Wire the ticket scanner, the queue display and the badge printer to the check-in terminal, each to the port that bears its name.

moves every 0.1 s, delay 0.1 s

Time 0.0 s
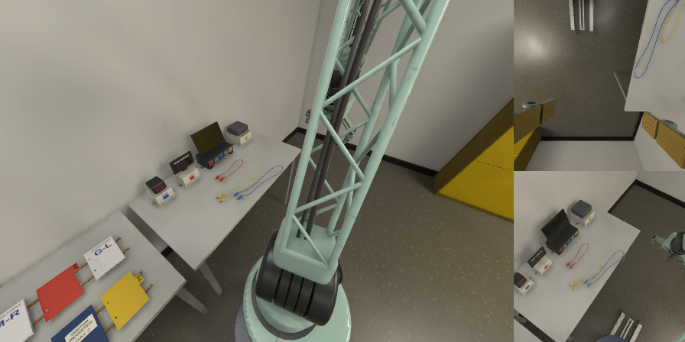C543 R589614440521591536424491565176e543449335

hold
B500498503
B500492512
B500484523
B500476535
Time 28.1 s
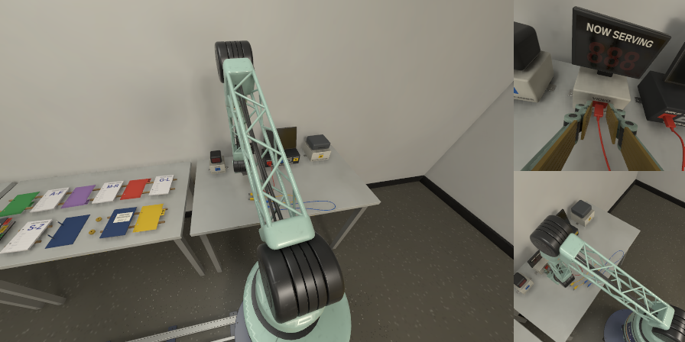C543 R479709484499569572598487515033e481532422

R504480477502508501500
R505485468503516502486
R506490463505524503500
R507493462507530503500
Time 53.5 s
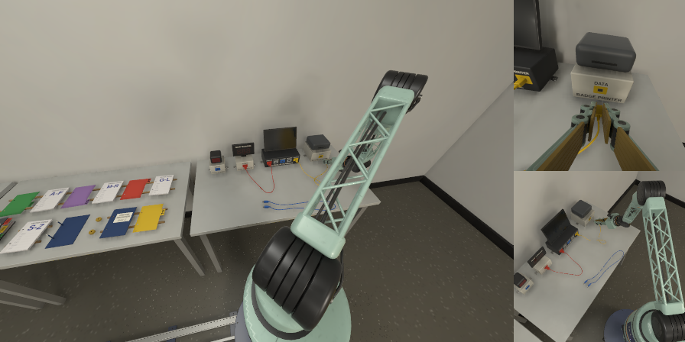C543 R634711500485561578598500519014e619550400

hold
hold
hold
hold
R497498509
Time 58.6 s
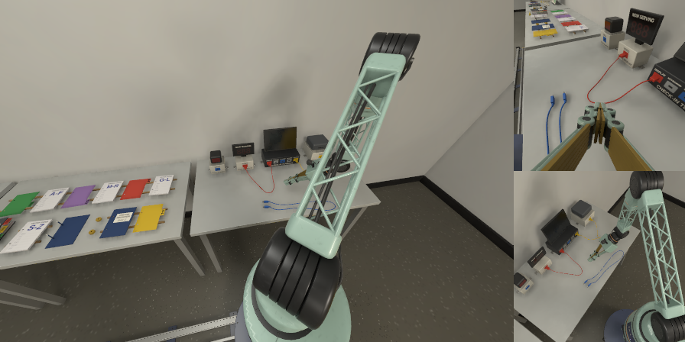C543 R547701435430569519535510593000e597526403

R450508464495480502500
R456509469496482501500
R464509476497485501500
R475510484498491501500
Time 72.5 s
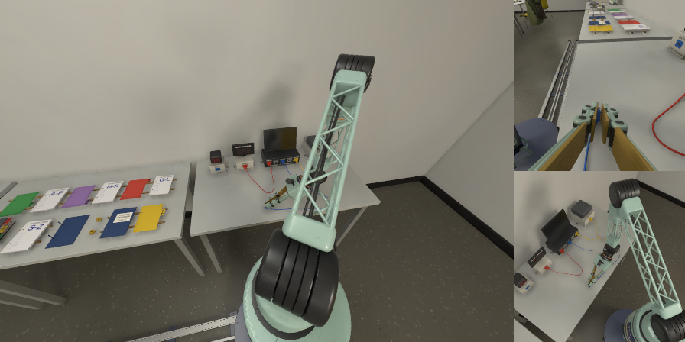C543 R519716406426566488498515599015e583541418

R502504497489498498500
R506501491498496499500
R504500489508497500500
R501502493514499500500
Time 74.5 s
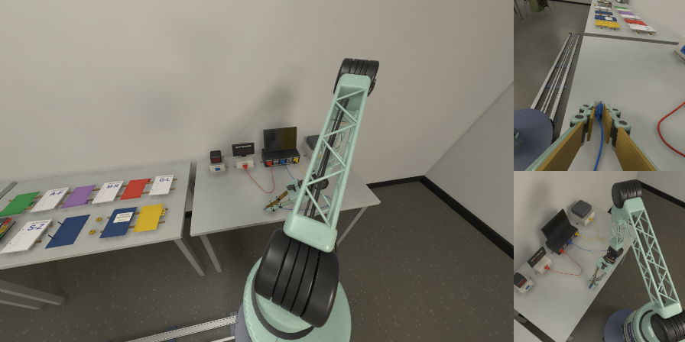C543 R521719402427568495493500600017e588544417

R500478500
R500473500
R500475500
R499484500
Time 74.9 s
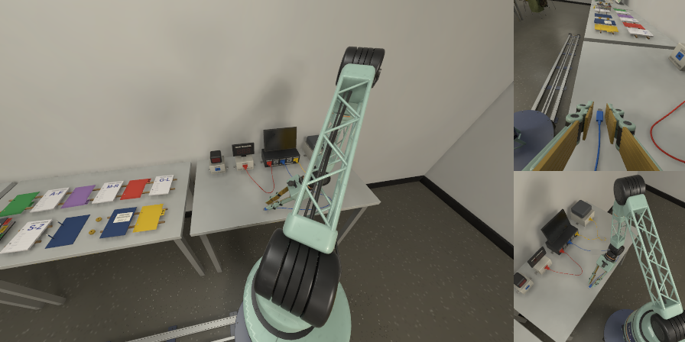C543 R521710402427569496494499600028e586536414

hold
hold
hold
hold
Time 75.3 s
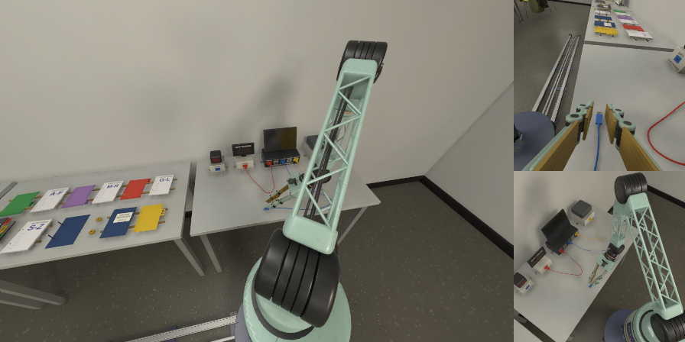C543 R520707402427568495493500600028e585531412

hold
hold
R500507502500498500500
R500514504500497500500
R499517504500497500500
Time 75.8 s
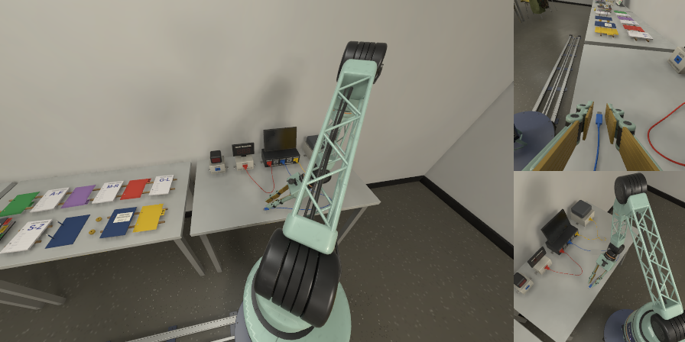C543 R520708402427568495492500600028e585533413

R499516502
R500515501
R501514500
R500508500
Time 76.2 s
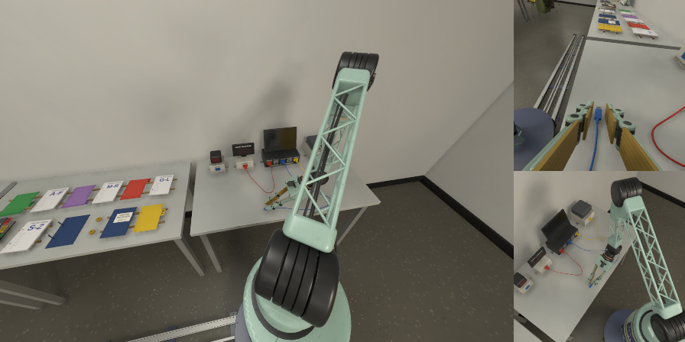C543 R520716403427568492489500599028e585540417

R500502500
hold
R500500500500500499488
hold
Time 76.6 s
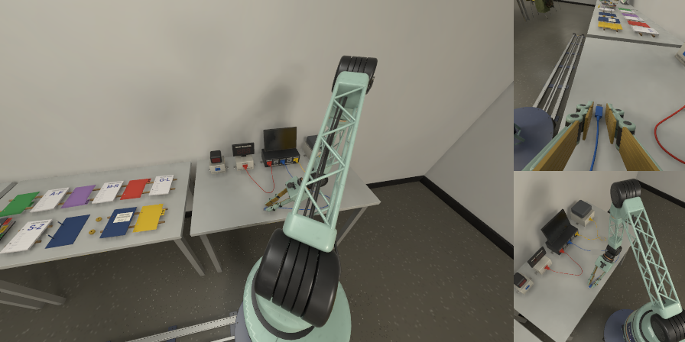C543 R520718403427568493489500599028e586542417

hold
hold
hold
R500502500
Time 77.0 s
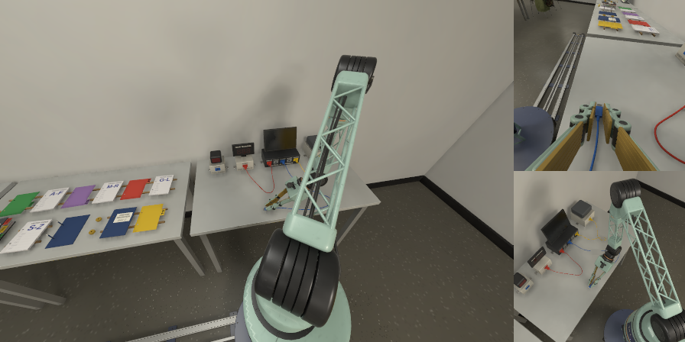C543 R520718403428569492489500599017e585542417

R500504500
R500505500500500501497
R500505500500500500496
R500504500500500500509
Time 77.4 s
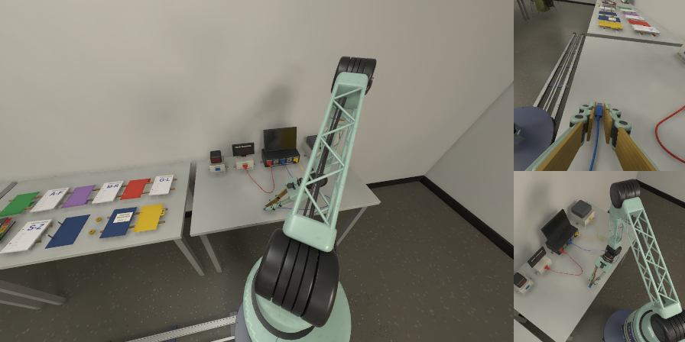C543 R520719403427568492489500599017e586544418

hold
hold
hold
hold
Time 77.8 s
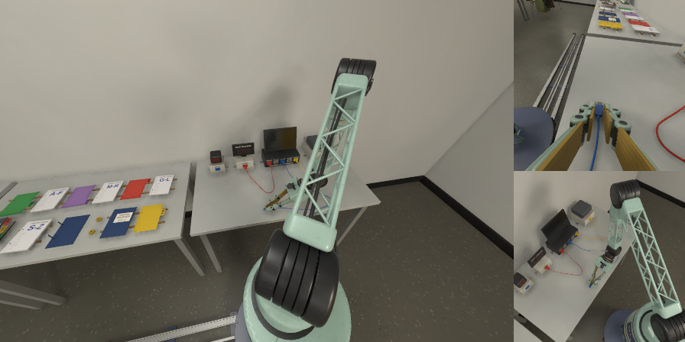C543 R520719403427568492489500599017e586544418

R500502500500500500490
hold
hold
hold
hold
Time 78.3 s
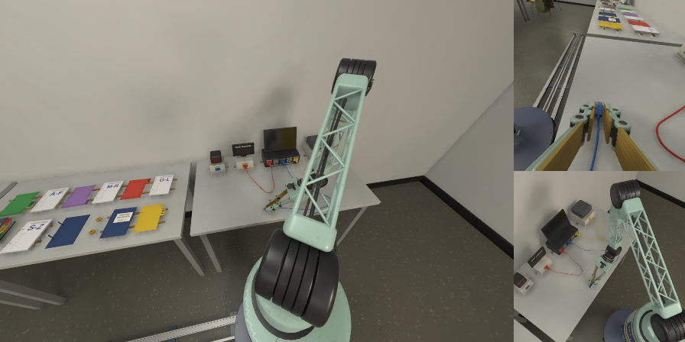C543 R520719403427568492489500599016e586544418

hold
R493493505500502499500
R480479513500505499500
R469473518500509500500
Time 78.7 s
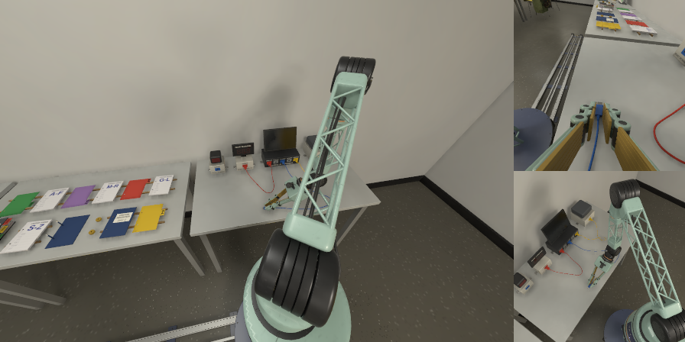C543 R518717405427568494492500600016e584543418

R464479523501516500500
R463486524501520502500
R463490524501522502500
R463492525501522502500
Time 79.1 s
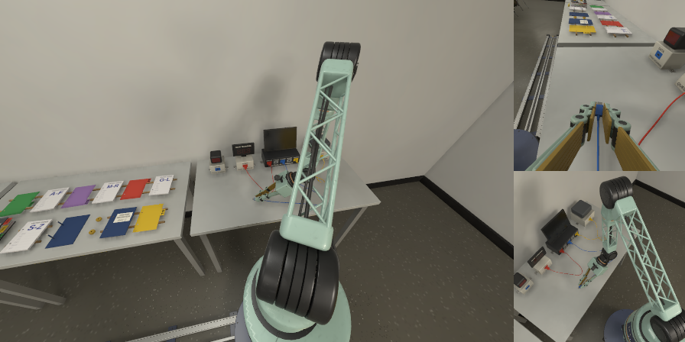C543 R502708415429569510515501599016e569533420

R462494524502521501500
R464496523502521501500
R465497523501521501500
R466498523501520501500
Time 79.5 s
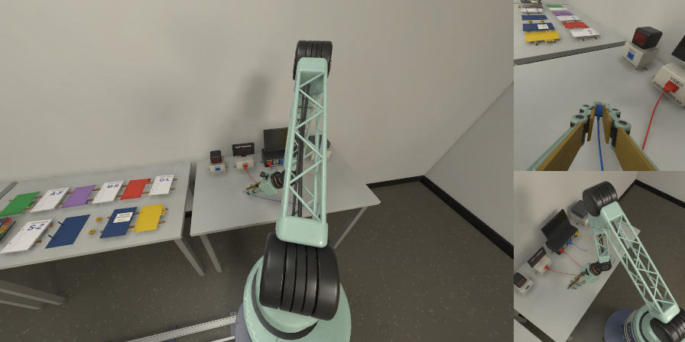C543 R486706425435569532545501589016e548533425

R467499522502519500500
R469500520502518500500
R470500519502517500500
R470500520502517500500
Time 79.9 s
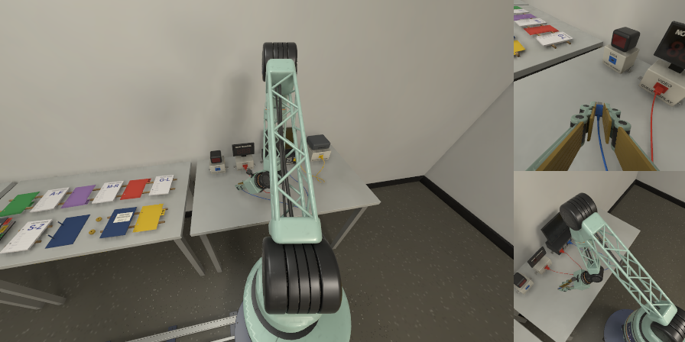C543 R472705434446569548567501574016e520534428

R470500520501518500500
R469501520501518499500
R470502521501518499500
R469502522501518499500
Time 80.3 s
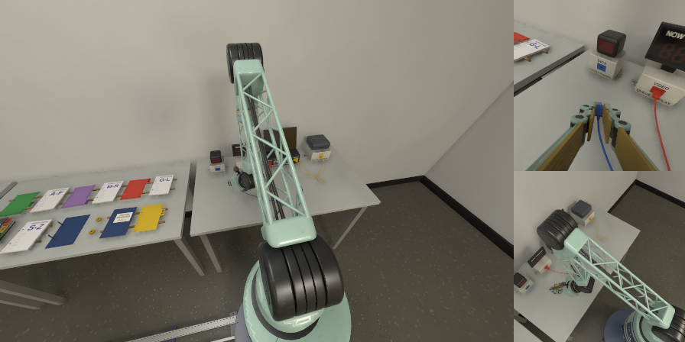C543 R459706443458568560583501556016e490534425

R468503522501518498500
R467503522501519498500
R466504522501519498500
R466504523501517498500
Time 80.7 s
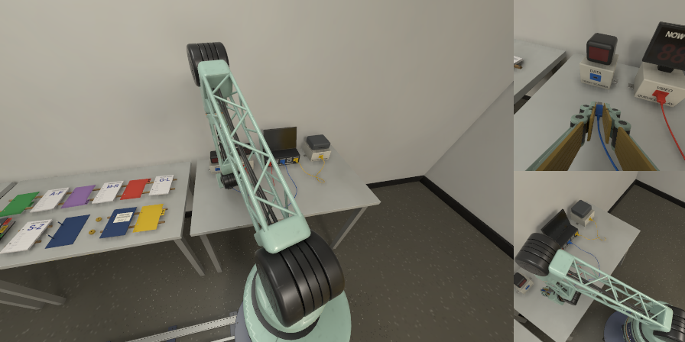C543 R445707453475568569594501533016e461533415

R470506522500513499500
R479507518
R488506511500502500500
R495503505
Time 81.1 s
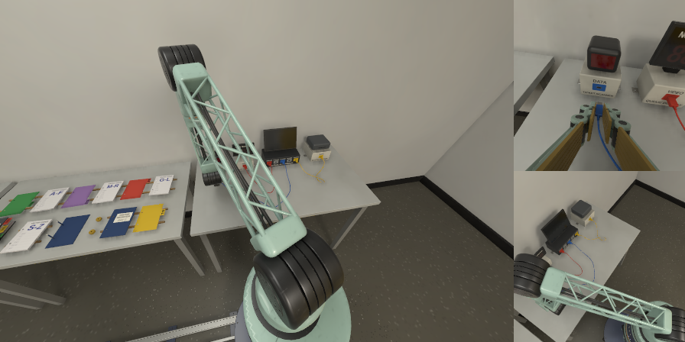C543 R434710462487569572598500518016e443533405

hold
hold
hold
hold
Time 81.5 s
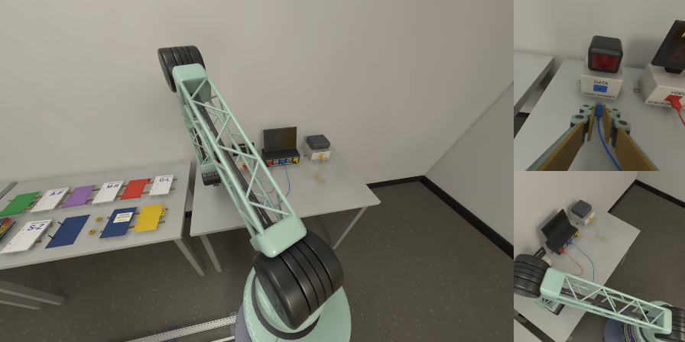C543 R433710462487568572598500518016e442534405

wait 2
R497499510503500500500
R493499520506500501500
R494500520
R496499516
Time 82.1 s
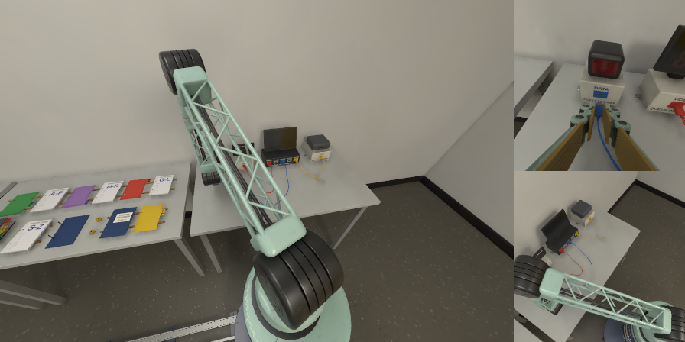C543 R431710468486565574598500518016e442536406

R498498511
R499500509
R499500508
R499500507
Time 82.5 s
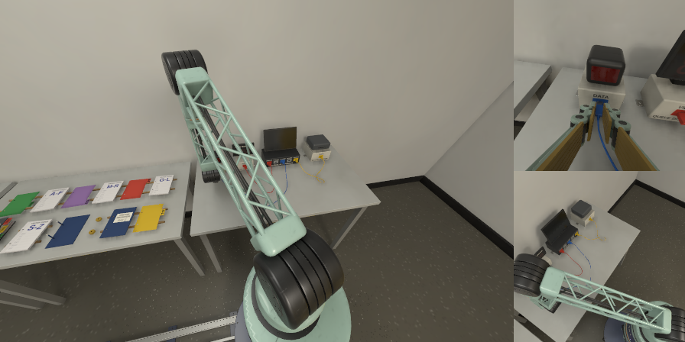C543 R430710473486565575598500518016e443537407

R499499505
hold
hold
R499500506
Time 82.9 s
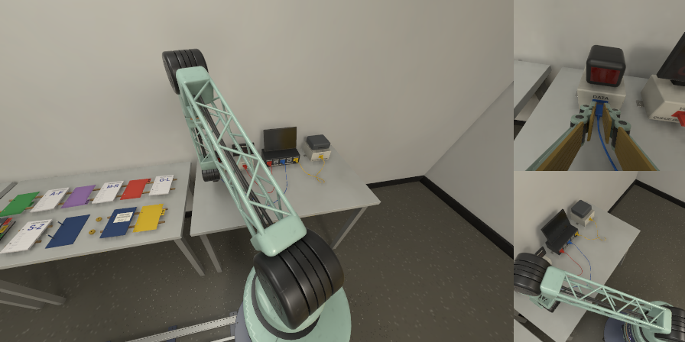C543 R430710473486565574598500518016e444536408

R498500508
R498500509
R498500510
R498500509
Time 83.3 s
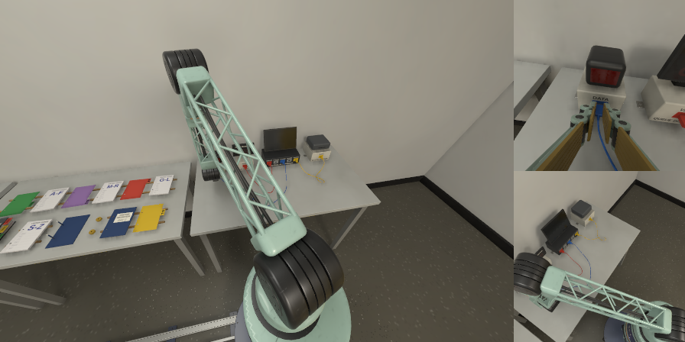C543 R430710475487566574598500518016e444536408

hold
hold
R499500503
R500500500502500500513
hold
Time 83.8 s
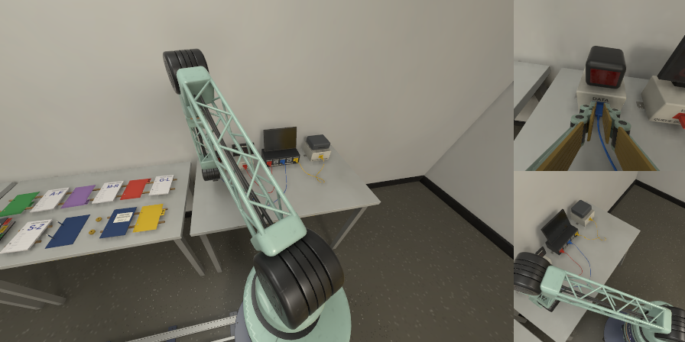C543 R430710475486565575598500518016e444536408

hold
hold
R500499499
R501491494
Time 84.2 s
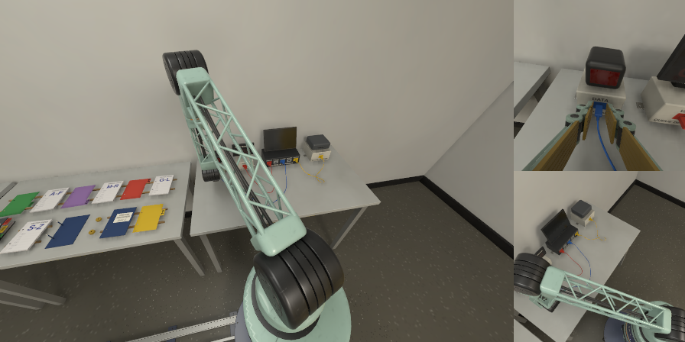C543 R430710475486564575598500518029e444537408

R502483488
R504475481498500500500
R505472476496500499500
R506468469494500499500
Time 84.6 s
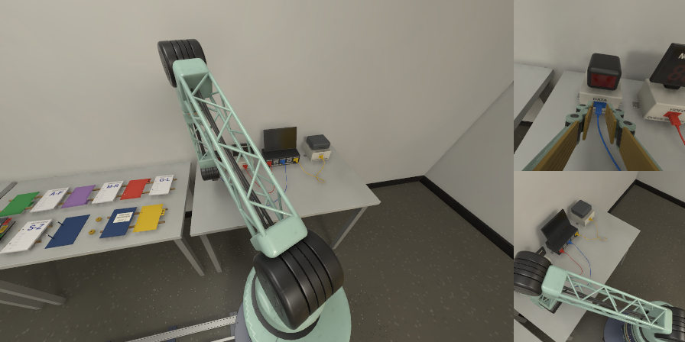C543 R431701468486565574598500518029e444530404

R506468463493500499500
R506469463492500498500
R506472466493500498500
R505479474494500498500
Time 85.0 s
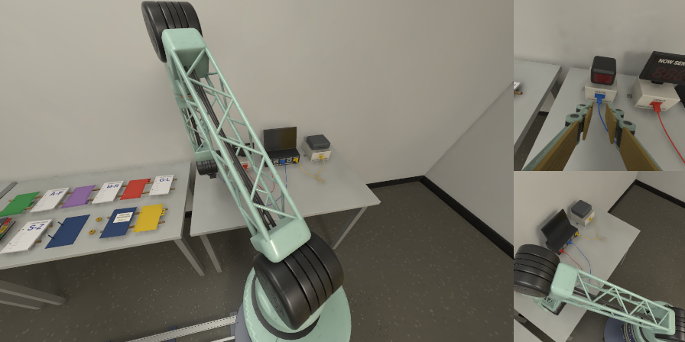C543 R434687453487572568598500519029e447510393

R504486482
R502493490
R500498496498500500500
hold
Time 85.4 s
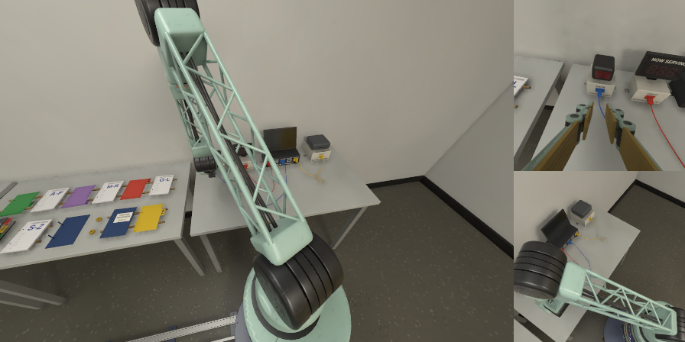C543 R435682446488575565598500519029e449501386

hold
hold
hold
hold
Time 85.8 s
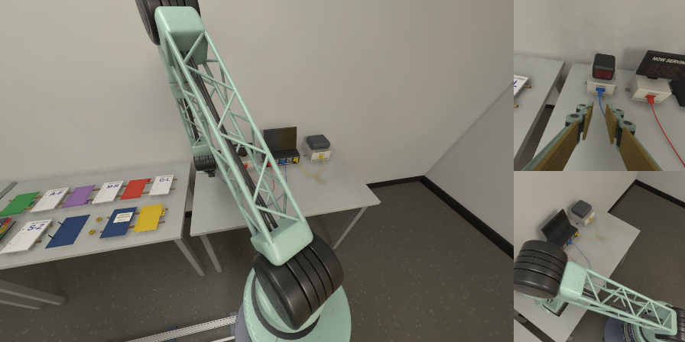C543 R435682446488576564598500519029e450500386

hold
hold
hold
hold
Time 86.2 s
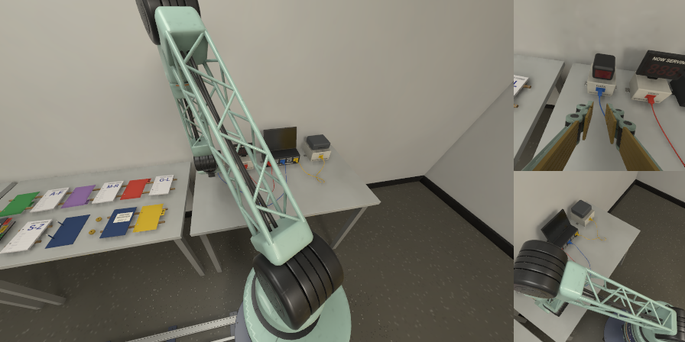C543 R435682446488576564598500519029e450500386

hold
hold
hold
hold
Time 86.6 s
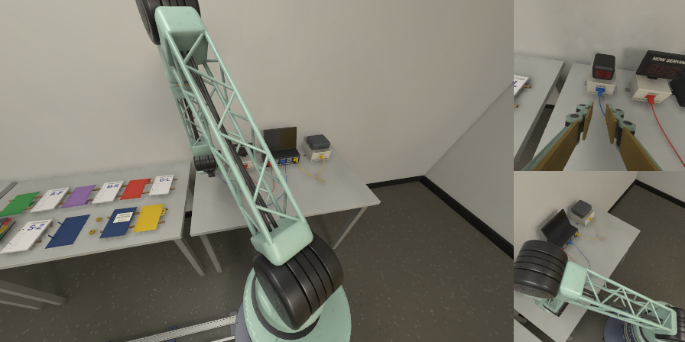C543 R435682446488576564598500519029e450500386

done
